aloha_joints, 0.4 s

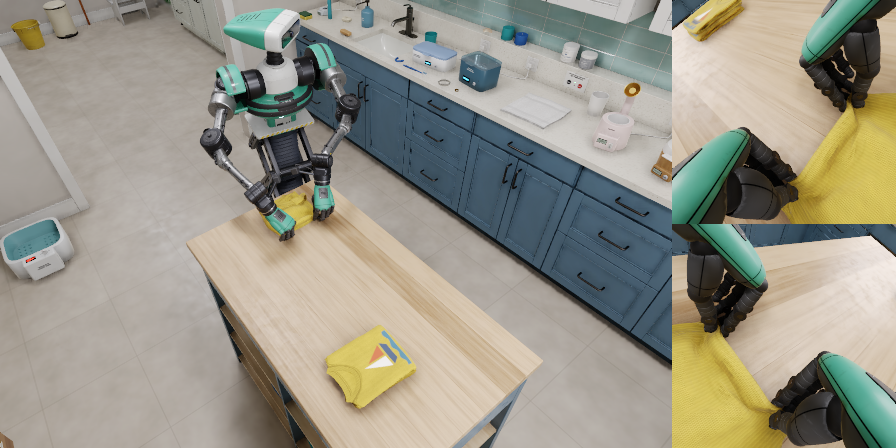R joints 78 32 -68 48 89 -69 -23, 640 -232 20, -27 2 -96, 79 58 -21, 1, tips 15 37 125, 21 53 127, 4 53 127, -13 47 122, -28 49 110. L joints 82 0 -81 49 66 -62 42, 611 -99 20, -25 -13 -96, -95 22 21, 0, tips 16 -41 125, 22 -55 127, 3 -54 128, -13 -47 122, -28 -49 109. Torso joints 258. Base. Camera 1815 -539 1200, -66 29 -69, 44 90 -5
[1.433, -0.002, -1.418, 0.860, 1.144, -1.083, 0.735, 0.00, 0.016, -0.041, 0.125, 0.022, -0.055, 0.127, 0.003, -0.054, 0.128, -0.013, -0.047, 0.122, -0.028, -0.049, 0.109, 1.359, 0.565, -1.182, 0.838, 1.552, -1.205, -0.402, 0.01, 0.015, 0.037, 0.125, 0.021, 0.053, 0.127, 0.004, 0.053, 0.127, -0.013, 0.047, 0.122, -0.028, 0.049, 0.110, 0.258, 0.000, 0.000, 0.000]

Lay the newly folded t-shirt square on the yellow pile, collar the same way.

[1.437, -0.001, -1.415, 0.866, 1.144, -1.092, 0.738, 0.00, 0.023, -0.088, 0.092, 0.017, -0.022, 0.110, 0.006, -0.034, 0.117, -0.013, -0.047, 0.122, -0.028, -0.049, 0.109, 1.363, 0.570, -1.179, 0.848, 1.551, -1.213, -0.396, 0.00, 0.022, 0.088, 0.092, 0.017, 0.023, 0.110, 0.005, 0.034, 0.117, -0.013, 0.047, 0.122, -0.028, 0.049, 0.110, 0.258, 0.000, 0.000, 0.000]
